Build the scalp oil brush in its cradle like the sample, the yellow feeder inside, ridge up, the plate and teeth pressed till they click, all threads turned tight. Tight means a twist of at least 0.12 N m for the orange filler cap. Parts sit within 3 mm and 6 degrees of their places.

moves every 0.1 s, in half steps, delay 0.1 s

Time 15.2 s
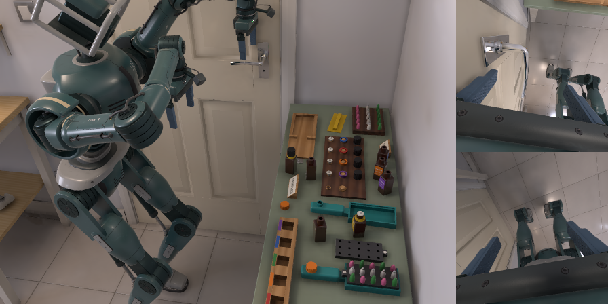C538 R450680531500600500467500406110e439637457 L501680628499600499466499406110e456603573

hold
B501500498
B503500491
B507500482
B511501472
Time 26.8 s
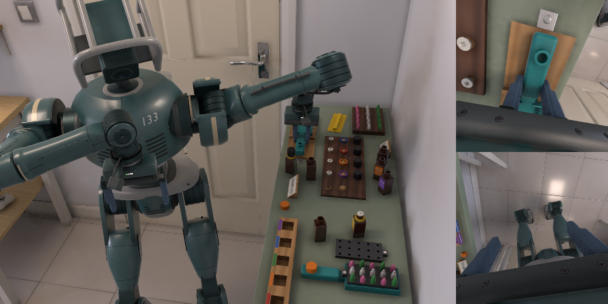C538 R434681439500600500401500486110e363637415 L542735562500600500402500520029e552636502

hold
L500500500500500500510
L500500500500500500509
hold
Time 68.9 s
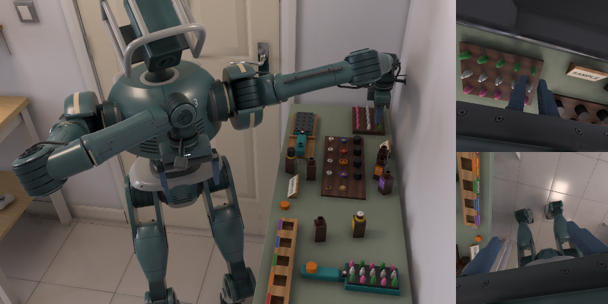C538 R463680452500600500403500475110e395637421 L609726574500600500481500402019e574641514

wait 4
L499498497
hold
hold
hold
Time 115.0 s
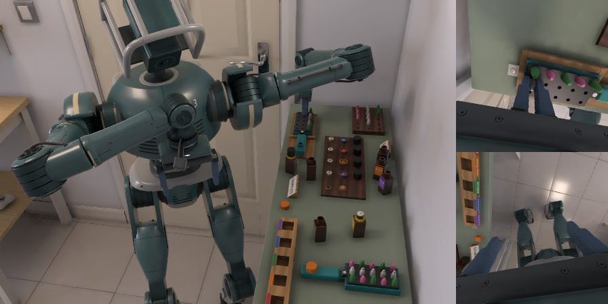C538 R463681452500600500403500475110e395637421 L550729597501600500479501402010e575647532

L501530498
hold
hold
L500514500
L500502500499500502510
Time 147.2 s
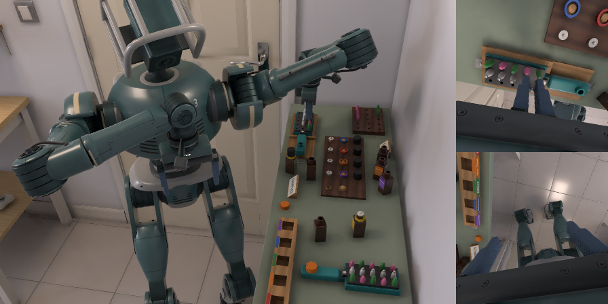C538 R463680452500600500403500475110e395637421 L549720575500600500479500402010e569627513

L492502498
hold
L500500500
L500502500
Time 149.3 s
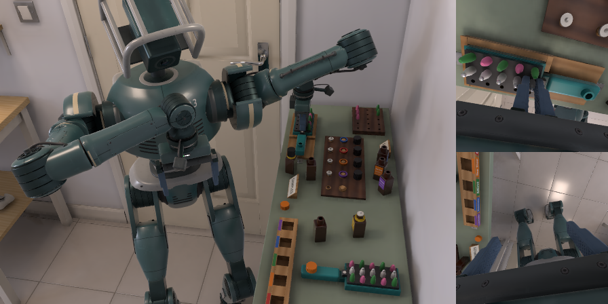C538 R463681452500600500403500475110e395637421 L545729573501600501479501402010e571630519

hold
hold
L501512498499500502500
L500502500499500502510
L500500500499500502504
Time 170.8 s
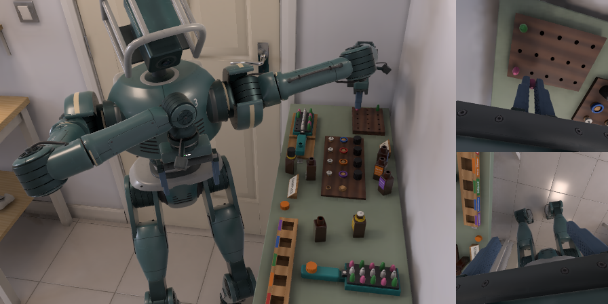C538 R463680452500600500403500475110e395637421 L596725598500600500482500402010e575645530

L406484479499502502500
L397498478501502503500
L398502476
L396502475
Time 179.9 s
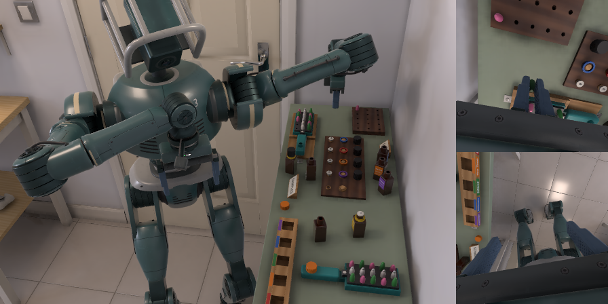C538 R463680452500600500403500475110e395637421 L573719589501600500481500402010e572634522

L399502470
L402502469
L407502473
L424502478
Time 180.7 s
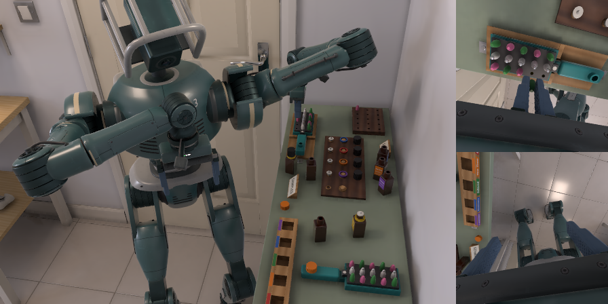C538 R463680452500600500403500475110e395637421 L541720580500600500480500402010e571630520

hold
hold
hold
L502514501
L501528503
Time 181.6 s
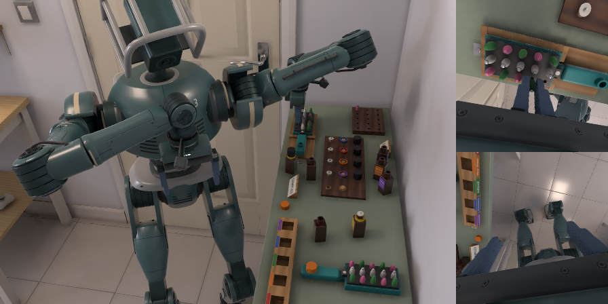C538 R463680452500600500403500475110e395637421 L541726580500600500480500402010e572632523

L500512500
L500510500
hold
hold
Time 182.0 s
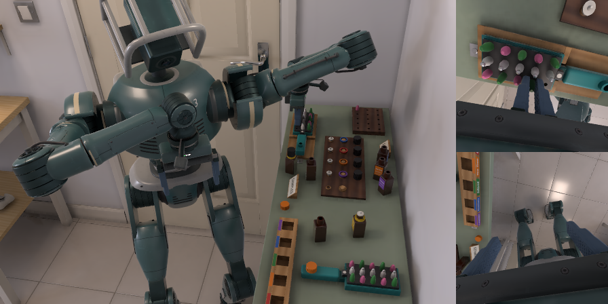C538 R463680452500600500403500475110e395637421 L541729580500600500480500402010e572633524

hold
L500508500
L500516500
L500522500
L500526500
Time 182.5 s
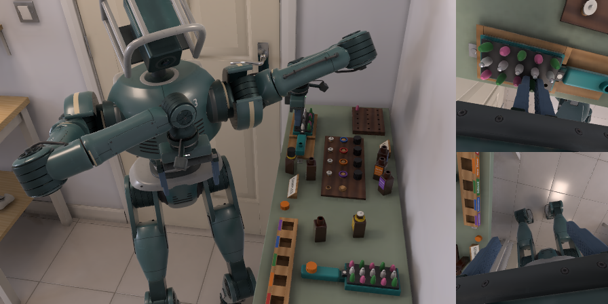C538 R463680452500600500403500475110e395637421 L541729580500600500480501402010e572634525

L500528500
hold
hold
hold
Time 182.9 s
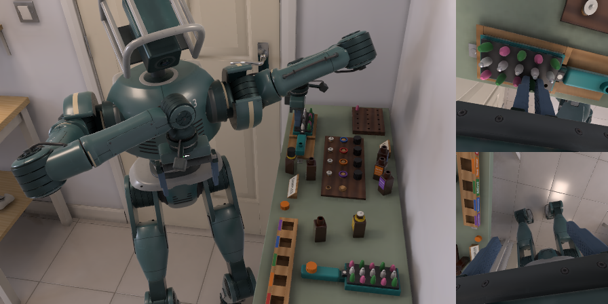C538 R463681452500600500403500475110e395637421 L541730580501600501480501402010e572634525

L500512500
L500502500499500502510
L500500500499500502505
L500496500
L500494500
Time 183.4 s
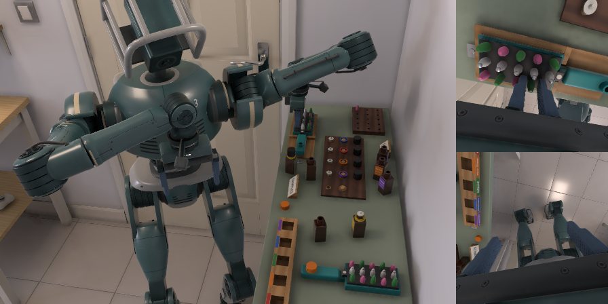C538 R463680452500600500403500475110e395637421 L541730580500600500480500402016e572634525

L500490500
L500476500e493482491
L504462500
L528464512
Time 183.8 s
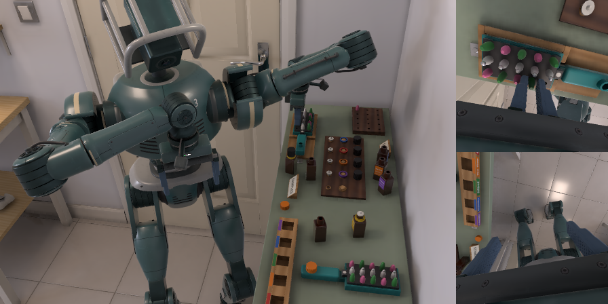C538 R463680452500600500403500475110e395637421 L541727580500600500480500402015e572632524

L555474526
L576490533
L587498538500500500504
L589500542
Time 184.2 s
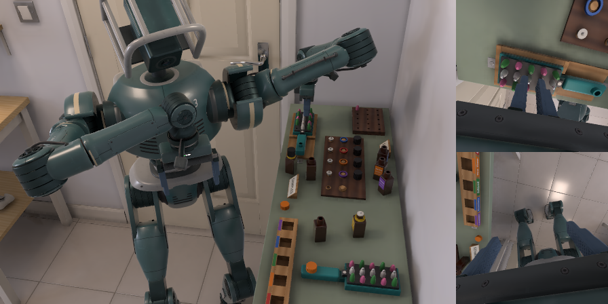C538 R463680452500600500403500475110e395637421 L554721586499600500480500402015e571632522

L588502541
L589504542499498497500
L590502540
L587502538
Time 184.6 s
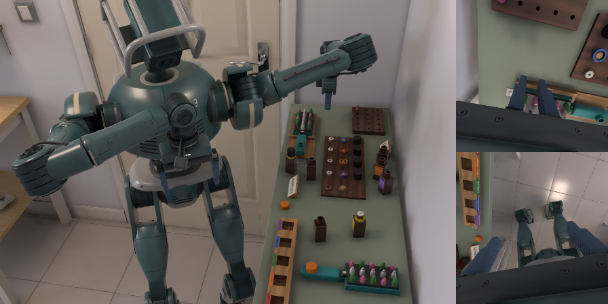C538 R463680452500600500403500475110e395637421 L574721595500600500481500402019e574638526

L587502538
L588502541
L584504538
L561516527
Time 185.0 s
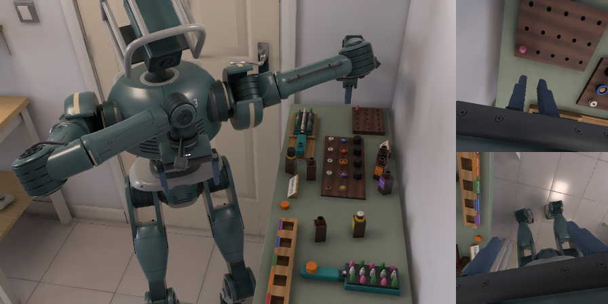C538 R463680452500600500403500475110e395637421 L593722603500600500481500402019e575648535

L533524515
L515516506501498498500
hold
L500500500500500500500
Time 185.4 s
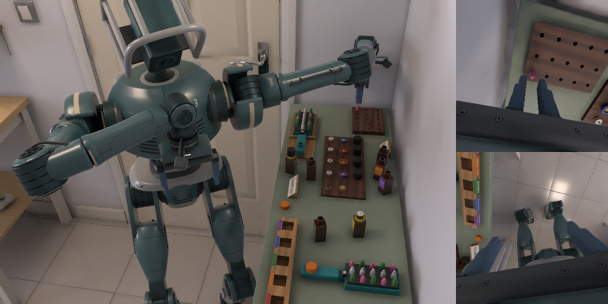C538 R463680452500600500403500475110e395637421 L600725606500600500482500402019e575652537

hold
hold
L499512502
L497526501
L498532499
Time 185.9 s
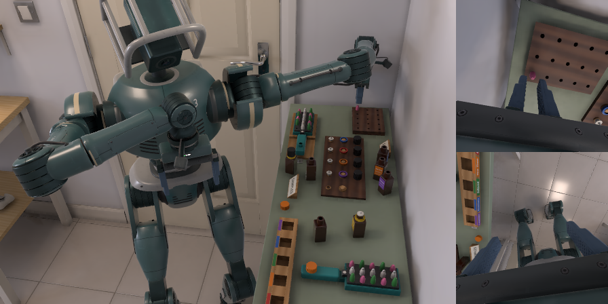C538 R463680452500600500403500475110e395637421 L600726606500600500482500402019e575653538

L500530500
L500526500
L500520500
L500510500
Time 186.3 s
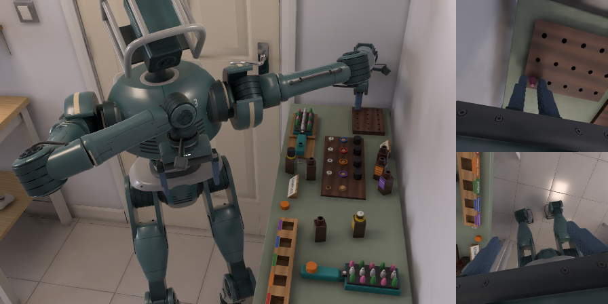C538 R463680452500600500403500475110e395637421 L599733606500600500482500402019e575655539

hold
hold
L501500498500500500487
hold
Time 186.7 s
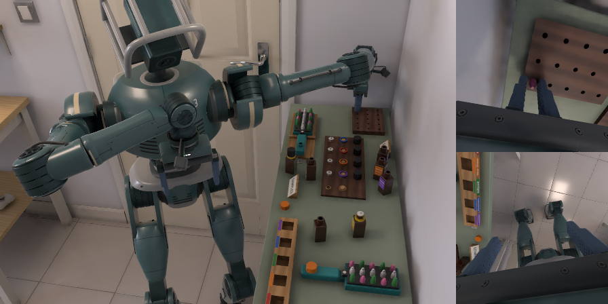C538 R463680452500600500403500475110e395637421 L599734606500600500482500402019e575655539

hold
hold
L500498500
L500490500
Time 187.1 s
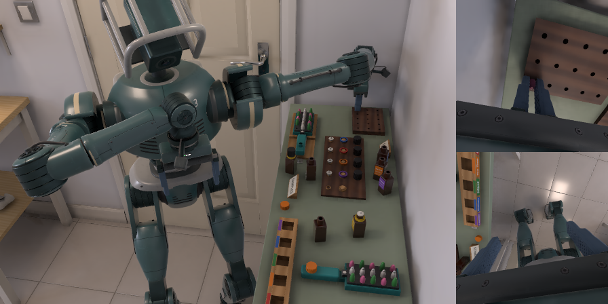C538 R463680452500600500403500475110e395637421 L599734606500600500482500402010e575655539

L500480500
L500472500
L497464501
L482450491
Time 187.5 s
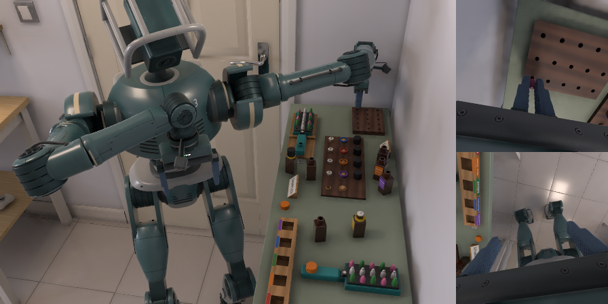C538 R463680452500600500403500475110e395637421 L599729606500600500482500402010e575653538

L461440479
L436458467
L419486456
L409500450499502502500
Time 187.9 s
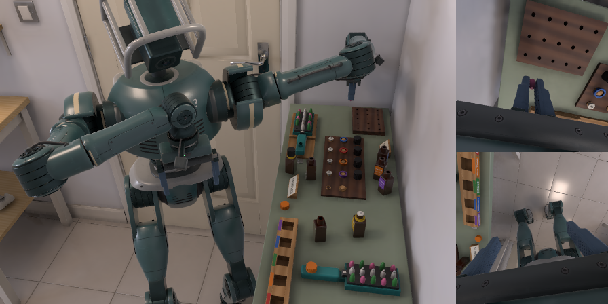C538 R463680452500600500403500475110e395637421 L589720601500600500482500402010e575644531

L409500450e488448462
L408500452
L406500451
L407502449
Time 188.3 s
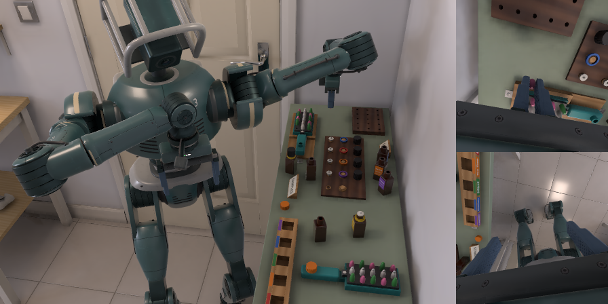C538 R463680452500600500403500475110e395637421 L569719590500600500481500402010e572633523

L410502451
L409500453502502501500
L413500455
L429502463
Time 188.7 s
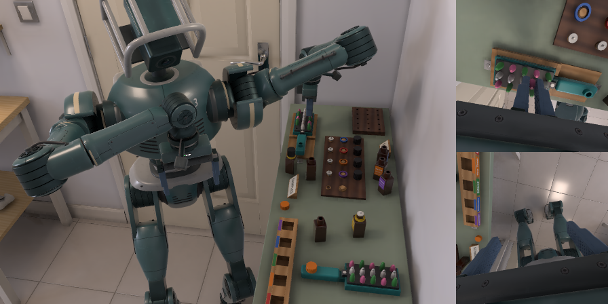C538 R463680452500600500403500475110e395637421 L549719579500600501480501402010e570627518

L453506474
L476506486
L493502496
hold
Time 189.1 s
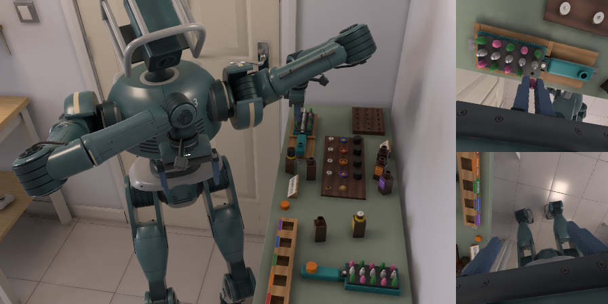C538 R463680452500600500403500475110e395637421 L540720574500600501480501402010e569626517

hold
hold
L500514500
L498528499498500499500
L498530499
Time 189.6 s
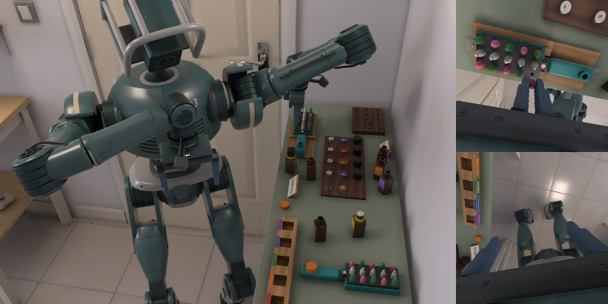C538 R463680452500600500403500475110e395637421 L540722574500600500480500402010e569626517

L499524502
L500516500
L500512500
L500512500
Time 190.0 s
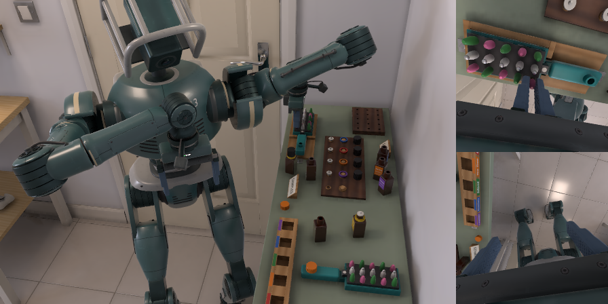C538 R463680452500600500403500475110e395637421 L540727574500600500480500402010e570629521

L502510501
L500506500
hold
L500500500
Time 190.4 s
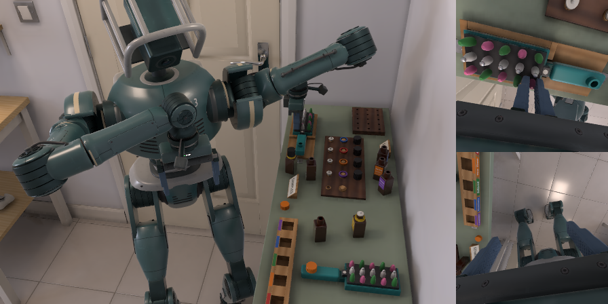C538 R463680452500600500403500475110e395637421 L540729574500600500480500402010e571630522

hold
L500502500
L500508500
L500514500
L500522500
L500530500
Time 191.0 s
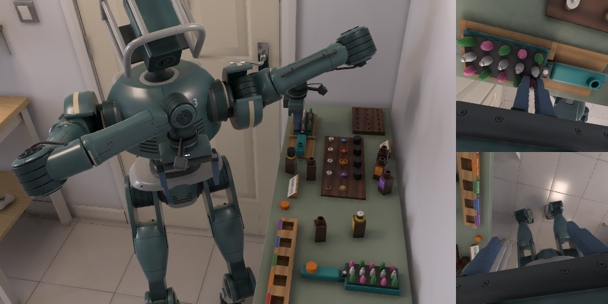C538 R463680452500600500403500475110e395637421 L540729574501600500480500402010e571630522

L500528500
hold
hold
L500512500
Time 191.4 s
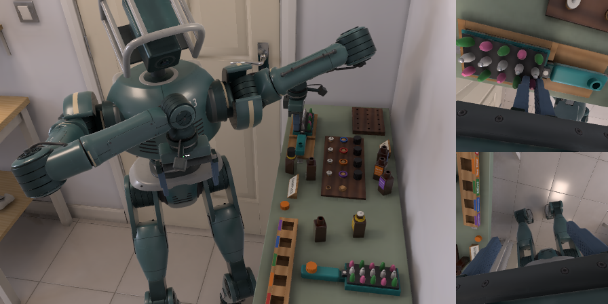C538 R463681452500600500403500475110e395637421 L540730574501600500480500402010e571630523

L500502500499500502510
L500500500499500502504
hold
L500496500
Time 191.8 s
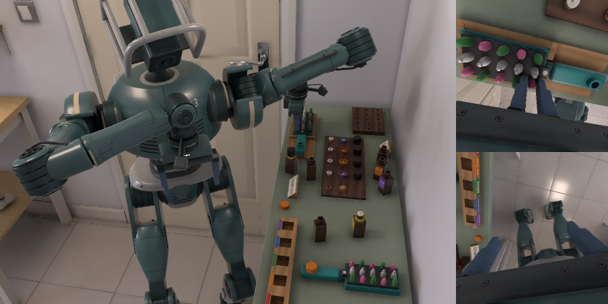C538 R463680452500600500403500475110e395637421 L540730574500600499480499402014e571630523

L500490500
L500474500
L503460495500498500500
L521456477500486500500
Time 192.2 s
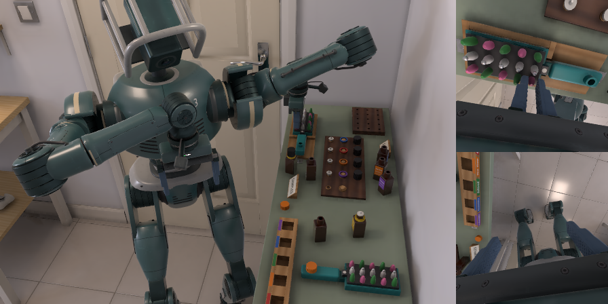C538 R463680452500600500403500475110e395637421 L540726574500600499480499402014e570629521

L542462457501470498500
L555468442501460498500
L562474435500454500528
L563478433498452499500
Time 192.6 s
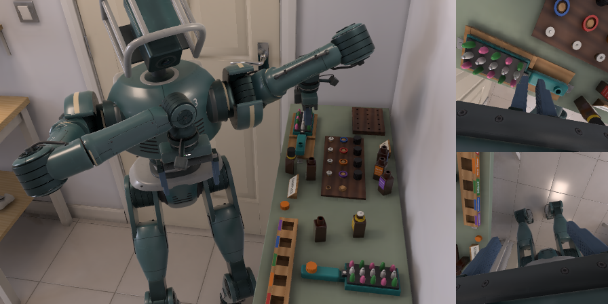C538 R463680452500600500403500475110e395637421 L551717562500600500507500400016e562620501

L566480432498452499500
L565480434498452499500
L562478435498452499500
L551482446498462499500
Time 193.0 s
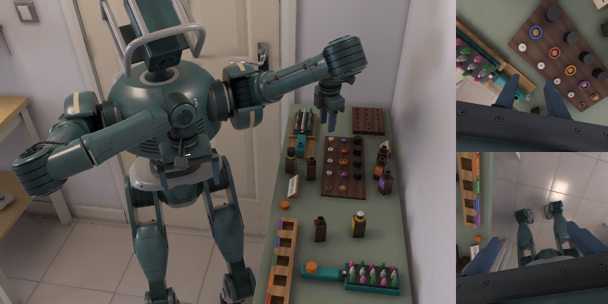C538 R463680452500600500403500475110e395637421 L563713550500600500538500407042e556620488

L533490464498474499500
L518494481498484499500
hold
hold
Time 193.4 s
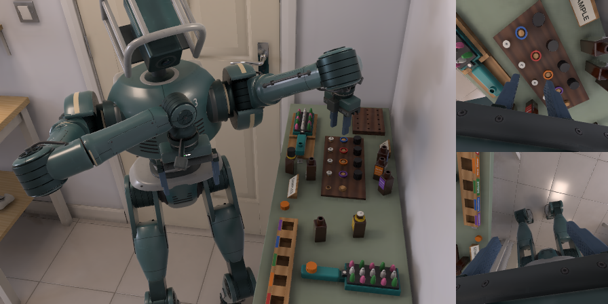C538 R463680452500600500403500475110e395637421 L569711543500600500553500415042e551622479

hold
B501498499
B502495497
B504490494
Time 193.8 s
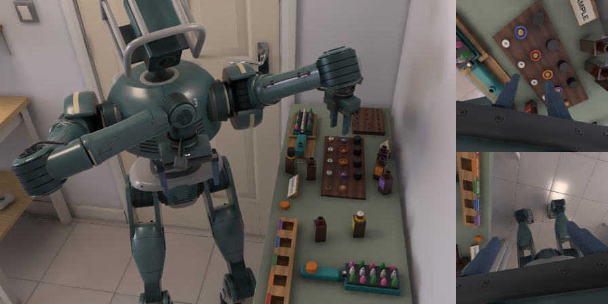C538 R463680452500600500403500475110e395637421 L569711542500600500553500415042e551622478

B505484490
B507479487
B509475484
B511471482
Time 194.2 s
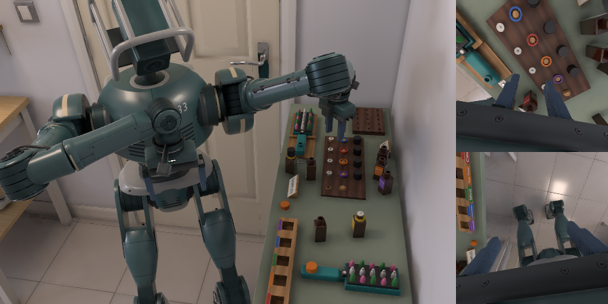C538 R454680447500600500402500479110e387637418 L563711534500600500550500414042e544622472

B511468480
B512466479
B512464478
B513463478
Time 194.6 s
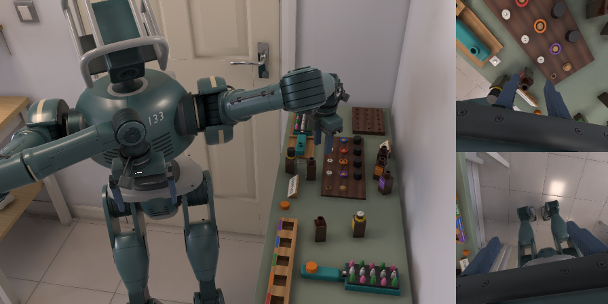C538 R434680437500600500401500486110e363637413 L549711516500600500544500410042e524622454

B513464478
B512466479
B511467479
B511470481
